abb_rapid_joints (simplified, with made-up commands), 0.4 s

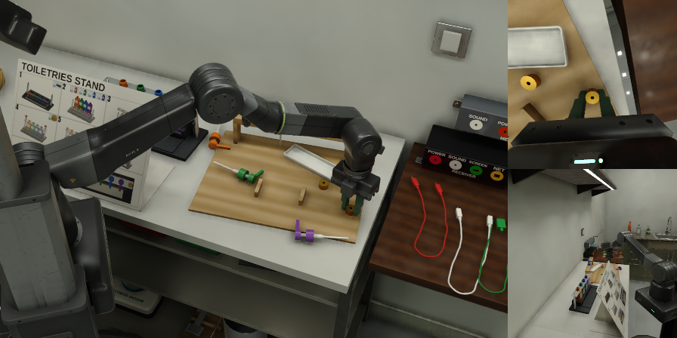R joints 87 78 29 0 73 -36, 29 -743 868, 0 1 -100, -78 -62 0, 24. Torso joints 533. Base. Camera -1065 -189 2095, 71 -19 -67, -25 -97 1
MoveAbsJ [87.3,78.4,29.1,-0.2,72.9,-35.7], v10, fine, tool0;
g_MoveTo 23.8;
Set_torso [533.2];
Set_base [0.0,0.0,0.0];

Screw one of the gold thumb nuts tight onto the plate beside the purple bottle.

MoveAbsJ [86.6,75.2,32.7,0.0,72.3,-39.0], v60, fine, tool0;
g_MoveTo 19.9;
Set_base [0.0,-0.1,0.0];
